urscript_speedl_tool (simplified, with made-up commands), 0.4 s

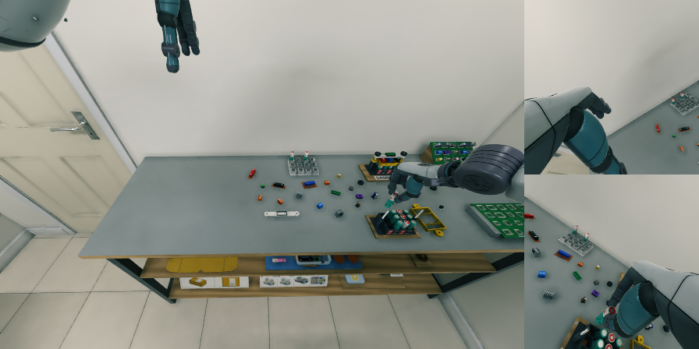R 454 492 409, 0 100 0, -4 0 100, 3, tips 21 42 153, 24 75 154, 9 55 79. L -168 94 466, 0 100 0, 2 0 -100, 119, tips 21 14 152, 30 -130 154, 6 -130 154. Base. Camera 647, 0 70 72, 100 0 0

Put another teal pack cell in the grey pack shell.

right: speedl(in_tool([-0.014, -0.016, 0.013, -0.01, 0.00, 0.05]), a=5)
right: rq_move(255)
right: set_thumb([0.000, 0.000, 0.000])
right: set_index([0.000, 0.000, 0.000])
right: set_middle([0.000, 0.000, 0.000])
left: speedl(in_tool([0.000, 0.000, 0.000, 0.00, 0.00, 0.00]), a=5)
left: rq_move(0)
left: set_thumb([0.000, 0.000, 0.000])
left: set_index([0.000, 0.000, 0.000])
left: set_middle([0.000, 0.000, 0.000])
set_base([0.000, 0.000, 0.000])
